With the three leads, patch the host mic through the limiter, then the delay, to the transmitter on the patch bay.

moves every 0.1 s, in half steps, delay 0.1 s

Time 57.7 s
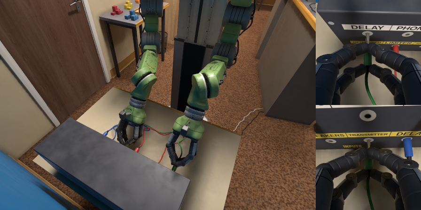C547 R465645333470577444412500548000t518493646i518505646m482509647r482492648e489599445 L512631307468577444413499549000t518505646i518493647m482490646r482509647e567597409

R495508495498500501500 L497498495
R490516485 L493498486498500499500
R487514480 L491498481
R486500476498500501500t500506498i500491496m500489495r500511495 L487496478498500501500
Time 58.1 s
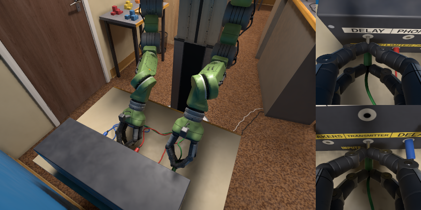C547 R464647330469577444412500548000t518493646i518505646m482509647r482493647e489599442 L511631304469577444413500549000t518505646i518493647m482490646r482509647e566596407

R485500477498500501500i500492496 L487498478498500501500
R487502478498500501500t500506497i500491495m500488494r500512494 L486496476
R487500478t500504498i500494497m500491496r500509496 L484494473496500501500m500508497
R485500479498500501500t500502499i500496498m500493497r500507497 L483494471495500503500
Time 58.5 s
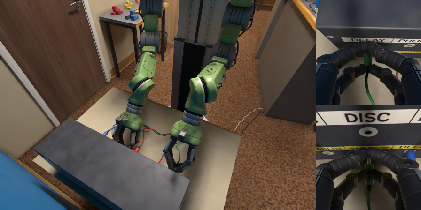C547 R462647327469576443412500548000t518493646i518505646m482509647r482493647e488597439 L509631301469576444413500549000t518505646i518493647m482491646r482509646e564596404

R486500482t500508497i500488495m500485494r500514494 L486494476
R488500482t500510496i500485493m500482492r500517492 L489494479
R497502495501500498500t501511495i500484492m500481491r500519491 L494496492498500499500
R504504509502500499500t501511494i500483491m500480490r500520490 L501498504501500498500
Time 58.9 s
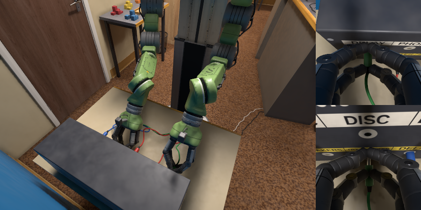C547 R462647327468576443412500548000t518493646i518504646m482509647r482492647e488597438 L509631301468576444412499548000t518505646i518493646m482491646r482509646e564595402

R503506511502500499500t500512494i500482491m500479489r500521489 L502500507
Rt500513494i500481490m500478489r500522488 L501498504500500500500
R502504509t500513493i500480489m500476487r500524487 L501496504
Rt500514493i500478488m500475487r500525486
